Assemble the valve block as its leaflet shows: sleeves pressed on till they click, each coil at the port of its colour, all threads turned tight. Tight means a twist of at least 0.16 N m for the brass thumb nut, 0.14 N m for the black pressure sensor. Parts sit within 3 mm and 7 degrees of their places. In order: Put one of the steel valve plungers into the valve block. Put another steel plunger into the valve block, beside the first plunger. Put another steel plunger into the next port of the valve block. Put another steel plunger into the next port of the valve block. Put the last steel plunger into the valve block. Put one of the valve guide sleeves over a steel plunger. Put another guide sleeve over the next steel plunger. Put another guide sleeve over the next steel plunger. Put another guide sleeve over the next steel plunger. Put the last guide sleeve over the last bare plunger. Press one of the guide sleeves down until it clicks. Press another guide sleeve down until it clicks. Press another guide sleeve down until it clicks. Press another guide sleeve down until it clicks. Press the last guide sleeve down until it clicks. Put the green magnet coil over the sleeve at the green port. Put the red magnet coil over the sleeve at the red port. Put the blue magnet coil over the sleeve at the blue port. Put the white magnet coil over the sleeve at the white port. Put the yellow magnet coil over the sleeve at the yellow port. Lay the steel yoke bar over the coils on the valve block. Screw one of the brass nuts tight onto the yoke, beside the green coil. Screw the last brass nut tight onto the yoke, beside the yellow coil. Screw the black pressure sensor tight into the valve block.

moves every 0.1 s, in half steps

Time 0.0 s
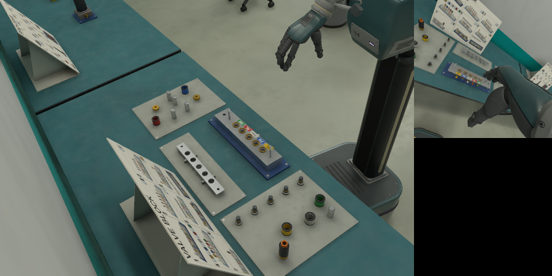C546 R552667478500600500407500462096t515488623i521606624m504606625r487607622l472604602e524620553

R502500498
B503504504
B511513513
R502500496 B522525525
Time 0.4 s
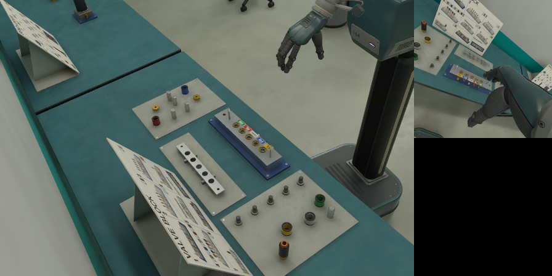C546 R552666473500600499408500460096t515488623i521606624m504606625r487607622l472604602e523620549

B531536535
B536543541
R502500496 B537544542
B533540539
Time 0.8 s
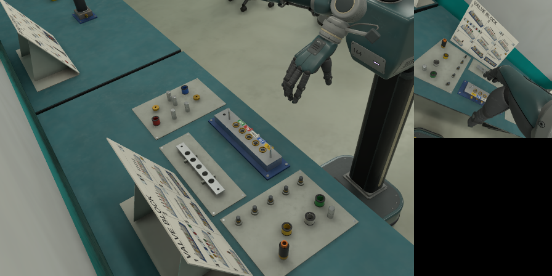C546 R553667440500600500414500450096t515488623i521606624m504606625r487607622l472604602e516620516

B526531531
B516520519
hold
hold
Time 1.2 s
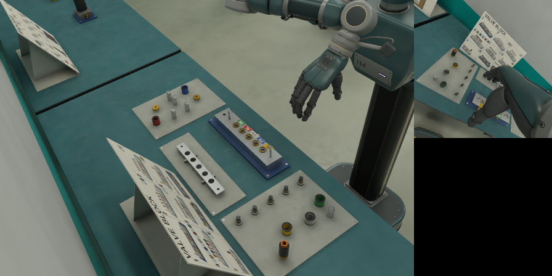C546 R555667428500600500416500445096t515488623i521606624m504606625r487607622l472604602e514620497

hold
hold
hold
hold
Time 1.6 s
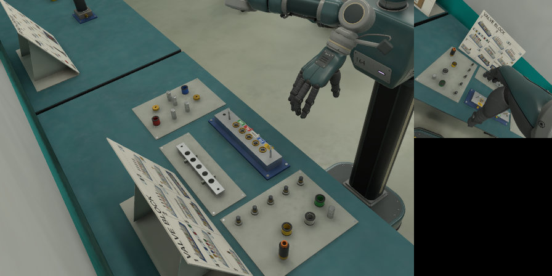C546 R554667429500600500416500446096t515488623i521606624m504606625r487607622l472604602e514620498

hold
hold
hold
hold
Ri501500500r500487501l500497502
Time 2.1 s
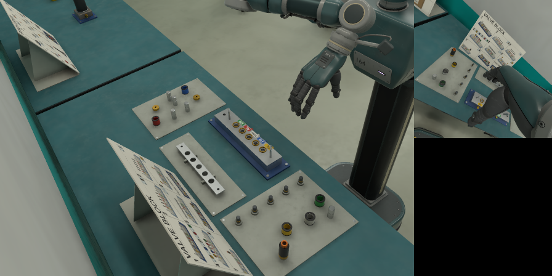C546 R555667429500600500416500446096t515488623i521606624m504606625r487607622l472604602e514620498

Ri502500500m501500500r500460494l502476507
Ri502500500m502500500r502440468l506444494
Rm502500500r503451451l507440465
Rr503478455l504465454
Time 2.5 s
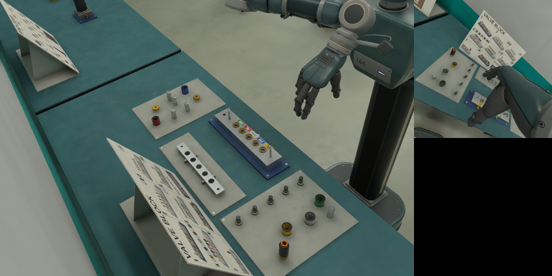C546 R555667429500600500416500446096t515488623i523605624m506606625r489544591l478546594e514620498

Rl501493468
Rl500501487
Rt500501500i500497501m500499500r500500497l501501495
R502510496500498500500t500506501i500490501m500493500e500496504
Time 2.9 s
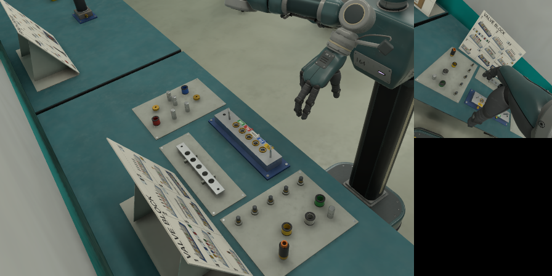C546 R555667429500600500416500446096t515488623i523605625m506606625r490540567l479539561e514620498

R498526494500496500500t500511501i500486501m500488500e502492508
R494548490500494500500t500515501i501488500m500488500e496506506
R490568486500490500500t500513500i501489500m500488500e488530500
R486586482500488500500t500512500i500489500m500488500
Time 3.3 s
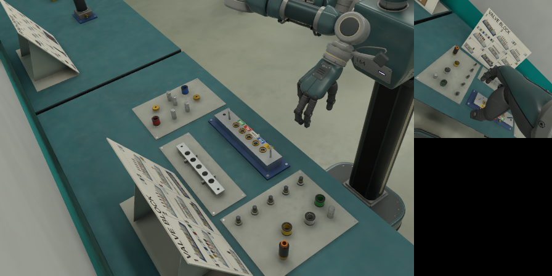C546 R553676427500600500419500442071t515504624i524588626m506592625r490540566l479539560e513622498

R484596480500486500500t500513500i500489500m500488500
R486600478500486500500t500513500i500489500m500488500
R486600478498486500500t500511500i500493500m500488500
R486600480498486500500t500507500i500494500m500495500
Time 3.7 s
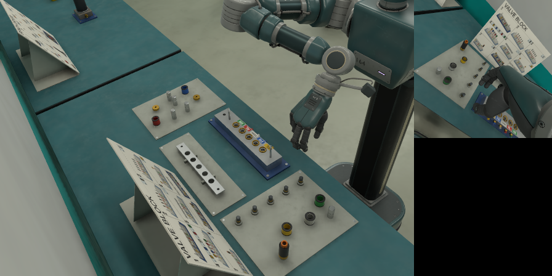C546 R549696423500600500425501434041t515519624i524574626m506576625r490540566l479539560e509634497

R484600482500486502500t500502500m500495500
R486592482500488502500t500499500m500499500
R490580484498490500500t500508499i499495499m500494499r500500499l500500499
R494562490498492500500t500502500i500499500m500499500r499500500
